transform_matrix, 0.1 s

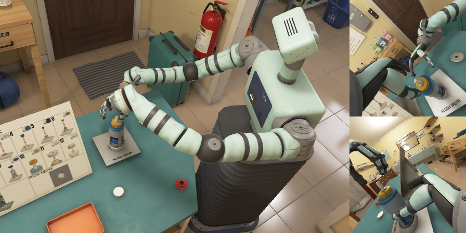R 630 -58 140, -4 97 -26, 100 4 0, 74, tips 12 -4 105, 18 83 106, 3 82 105. L 628 1 220, 0 0 -100, -42 91 0, 50, tips 12 -8 105, 18 -71 106, 3 -71 105. Base. Camera 667 737 1105, -21 -61 -76, -98 16 15
right matrix: -0.013 0.999 -0.043 0.630 0.258 0.045 0.965 -0.058 0.966 0.001 -0.258 0.140; gripper: 0.074; thumb: 0.012 -0.004 0.105; index: 0.018 0.083 0.106; middle: 0.003 0.082 0.105
left matrix: -0.909 -0.417 0.002 0.628 -0.417 0.909 0.004 0.001 -0.003 0.003 -1.000 0.220; gripper: 0.050; thumb: 0.012 -0.008 0.105; index: 0.018 -0.071 0.106; middle: 0.003 -0.071 0.105
base: 0.000 0.000 0.000

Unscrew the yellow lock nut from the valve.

right matrix: -0.012 0.999 -0.043 0.631 0.257 0.045 0.965 -0.056 0.966 0.001 -0.258 0.139; middle: 0.003 0.083 0.105
left matrix: -0.909 -0.416 0.002 0.628 -0.416 0.909 0.005 0.001 -0.004 0.003 -1.000 0.220
